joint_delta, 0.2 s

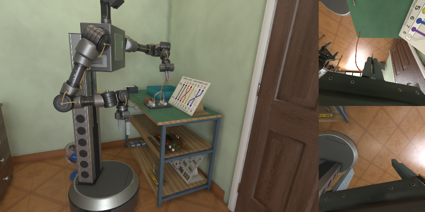R joints -29 9 -3 133 -34 -100 6, 225 -274 805, 11 -19 -98, 56 -80 22, 110. L joints 79 47 -75 125 -66 -6 88, 472 149 1068, 18 -52 -84, 97 24 6, 5. Torso joints 833. Base. Camera 459 -1265 1265, -3 96 -28, 100 5 5

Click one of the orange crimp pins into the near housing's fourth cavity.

R500500499501499500501500 L493460448480460449600495 B500500500
